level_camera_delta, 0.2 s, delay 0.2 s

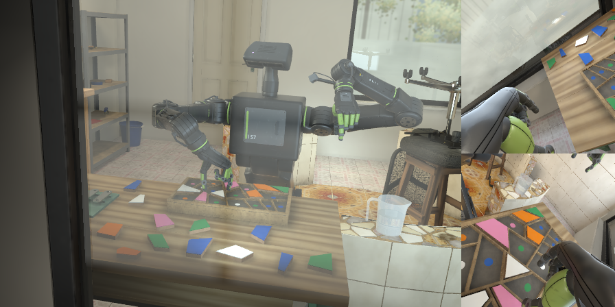R -20 475 1274, 0 100 0, 99 0 16, 39, tips 15 10 125, 15 84 126, 6 44 69, -10 42 60, -22 39 55. L 369 315 1387, 1 100 0, 4 0 100, 39, tips 15 -10 124, 14 -84 125, 6 -44 74, -10 -40 66, -22 -39 59. Base. Camera 559, 1 28 96, 100 -5 0

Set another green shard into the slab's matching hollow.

R473505422500589499504t500497500i500503500m500500505r500498505l501499503 L500500500500500500501t500500500i500500500m500500500r500500500l500500500 B500500500
